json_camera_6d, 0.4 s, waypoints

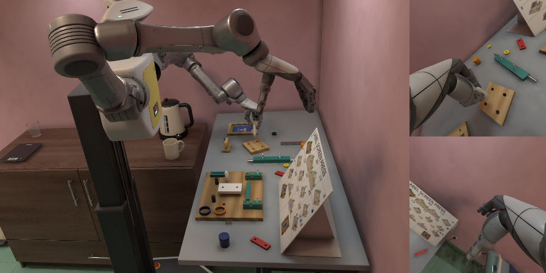R 198 -75 911, 10 89 45, 99 -8 -7, 104, tips 9 -10 133, 25 112 135, 7 113 135, -11 113 131. L 250 -50 1805, 11 88 46, -95 -3 30, 2, tips 16 -38 134, 17 -64 135, 7 -48 72, -11 -45 63. Base. Camera 922, -11 -89 -45
{"right": {"position": [0.198, -0.075, 0.911], "rotation": [0.029, -0.457, 0.889, 0.994, -0.080, -0.073], "gripper": 0.104, "thumb": [0.009, -0.010, 0.133], "index": [0.025, 0.112, 0.135], "middle": [0.007, 0.113, 0.135], "ring": [-0.011, 0.113, 0.131]}, "left": {"position": [0.250, -0.050, 1.805], "rotation": [-0.281, 0.470, -0.837, -0.953, -0.035, 0.300], "gripper": 0.002, "thumb": [0.016, -0.038, 0.134], "index": [0.017, -0.064, 0.135], "middle": [0.007, -0.048, 0.072], "ring": [-0.011, -0.045, 0.063]}, "base": [0.000, 0.000, 0.000]}

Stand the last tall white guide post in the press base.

{"right": {"position": [0.198, -0.075, 0.910], "rotation": [0.029, -0.458, 0.889, 0.994, -0.081, -0.074], "gripper": 0.104, "thumb": [0.009, -0.010, 0.133], "index": [0.025, 0.112, 0.135], "middle": [0.007, 0.113, 0.135], "ring": [-0.011, 0.113, 0.131]}, "left": {"position": [0.211, -0.001, 1.718], "rotation": [-0.605, 0.419, -0.677, -0.789, -0.203, 0.580], "gripper": 0.000, "thumb": [0.017, -0.050, 0.129], "index": [0.019, -0.052, 0.131], "middle": [0.007, -0.048, 0.068], "ring": [-0.011, -0.046, 0.060]}, "base": [0.000, 0.000, -0.001]}
